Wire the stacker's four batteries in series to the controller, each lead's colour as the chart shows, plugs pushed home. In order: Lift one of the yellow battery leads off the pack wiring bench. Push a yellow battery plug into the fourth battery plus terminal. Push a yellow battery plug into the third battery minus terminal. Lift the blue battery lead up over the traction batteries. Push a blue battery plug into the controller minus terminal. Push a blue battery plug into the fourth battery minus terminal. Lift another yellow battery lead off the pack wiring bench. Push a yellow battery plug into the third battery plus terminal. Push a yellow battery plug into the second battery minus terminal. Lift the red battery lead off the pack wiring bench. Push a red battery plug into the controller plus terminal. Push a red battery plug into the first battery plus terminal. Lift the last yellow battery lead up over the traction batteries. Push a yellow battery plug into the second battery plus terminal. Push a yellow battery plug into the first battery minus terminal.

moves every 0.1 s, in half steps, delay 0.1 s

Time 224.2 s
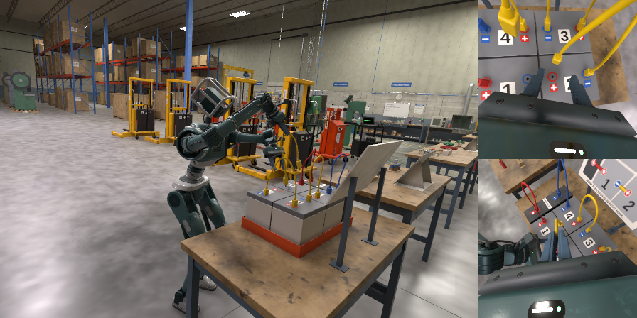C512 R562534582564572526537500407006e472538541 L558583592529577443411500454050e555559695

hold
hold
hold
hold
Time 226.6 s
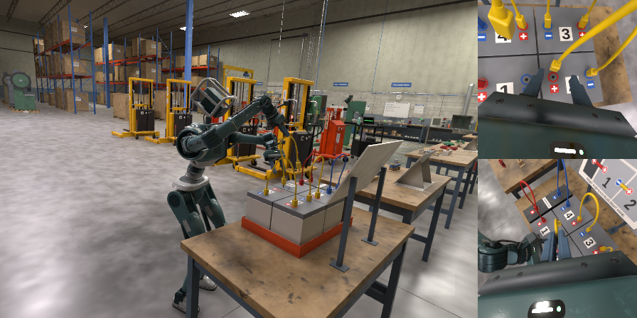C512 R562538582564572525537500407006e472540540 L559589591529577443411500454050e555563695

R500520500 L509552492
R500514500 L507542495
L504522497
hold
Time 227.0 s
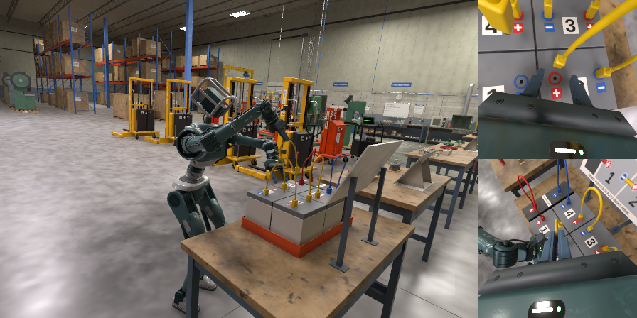C512 R562543582564572527538501407006e471543538 L561600589529577443411500454050e554569694

L500500500
hold
hold
hold
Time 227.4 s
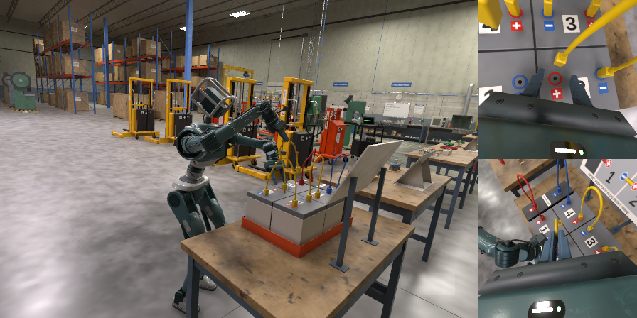C512 R562543582564572527538501407006e471543538 L561601589529577443411500454050e554570694

hold
hold
hold
hold
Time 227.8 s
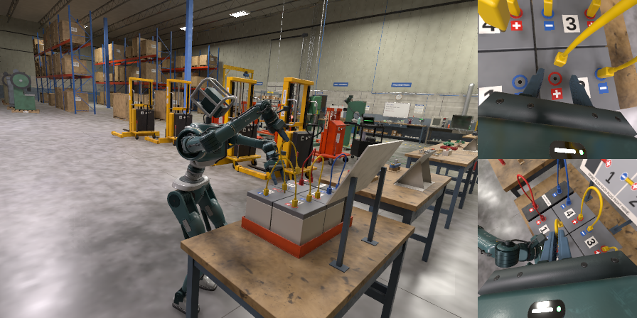C512 R562543582564572527538501407006e471543538 L561601589529577443411500454050e554570694

hold
hold
hold
L501500496500502498492
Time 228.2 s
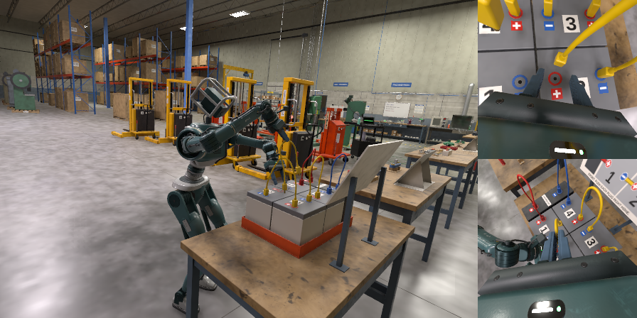C512 R562543582564572527538501407006e471543538 L561601589529577443411500454050e554570694

L510504478497502496500
L521506459493500497500
L522508455493500497500
L518506464493500497500
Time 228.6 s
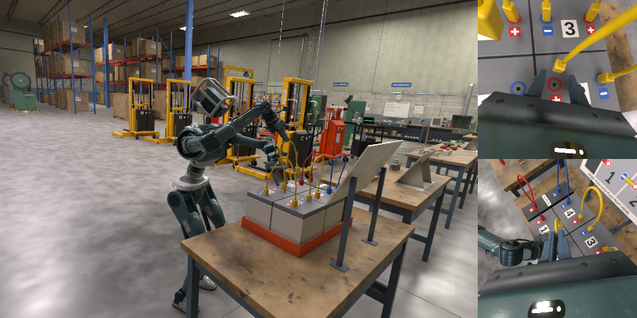C512 R562543582564572527538500407006e471543538 L563602585530575441411500455042e553570691

L508504480
hold
hold
hold
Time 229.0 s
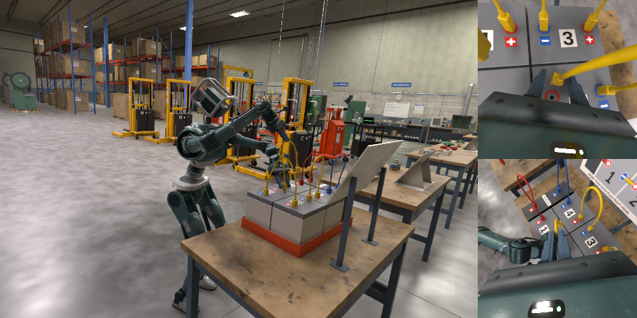C512 R562543582564572527538501407006e471543538 L566603580531573439411500455042e552571688

hold
hold
L500500500500500500460
L500500500500500500460
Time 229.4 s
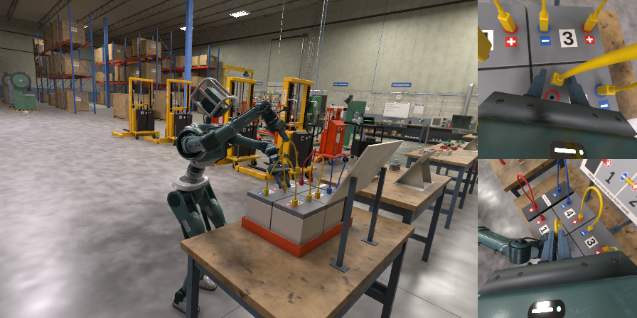C512 R562543582564572527538501407006e471543538 L566603580531573439411500455042e552572688

L500500500500500500460
L500500500500500500467
hold
hold
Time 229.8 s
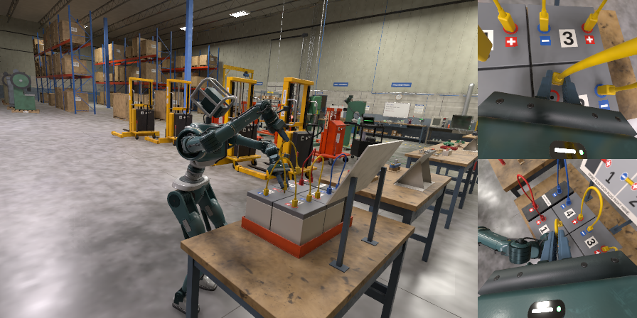C512 R562543582564572527538501407006e471543538 L566603580531573439411500455020e552572688

hold
hold
hold
L500502500
L500504500
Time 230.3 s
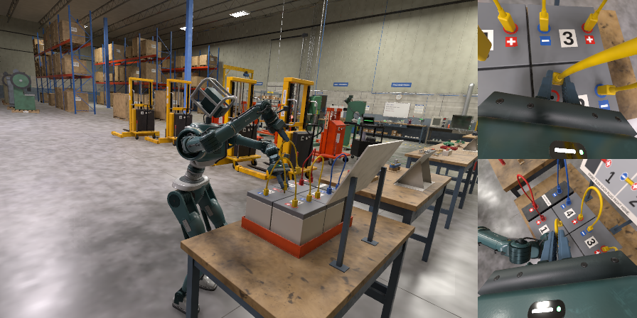C512 R562543582564572527538501407006e471543538 L566603580531573439411500455019e552572688

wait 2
R497502505 L500498502
R496504509 L497494505
R494506511 L491492516504500501500e506484509
R494506511 L485494529507500503500
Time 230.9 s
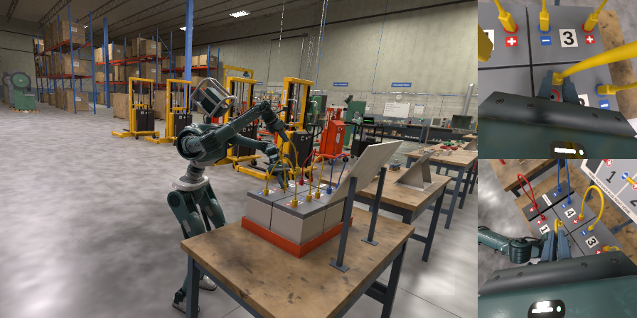C512 R561543583564572527538501407006e471543538 L565602580531573439411500455019e552571688

R494504511 L484498536507500505500
R494504511 L484500534507500505500
R494506511 L490502520
R496506509 L495504507
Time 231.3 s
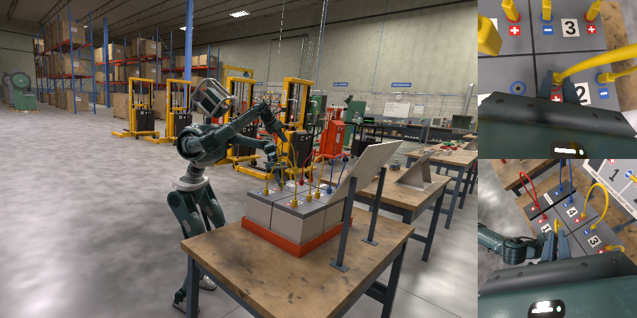C512 R560544586564572527538500407006e470544538 L562602587529577443411500455019e553569692

R496506511 L498512500
R494506511 L500516498
L500512500
L500504500
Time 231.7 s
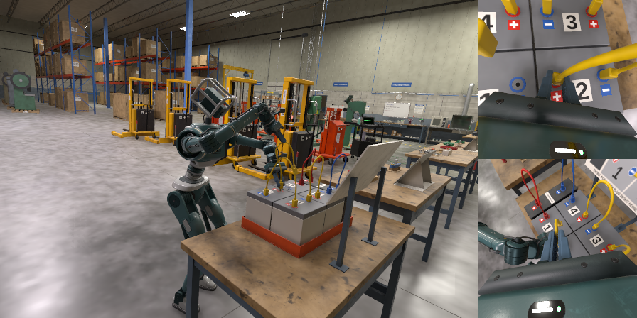C512 R559546588564572526538500407006e470544538 L562604588529577443411500455019e554570693

hold
hold
hold
hold
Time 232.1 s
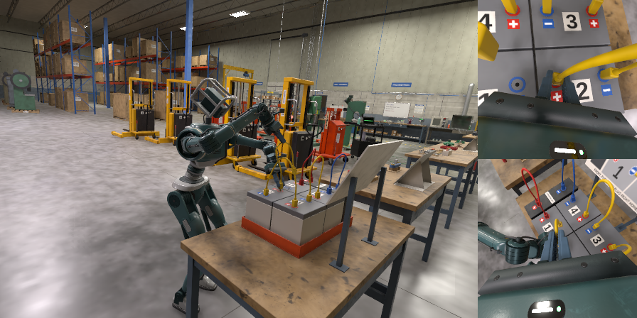C512 R559546588564572527538501407006e470544538 L562604588529577443411500455019e553571693

hold
hold
hold
hold
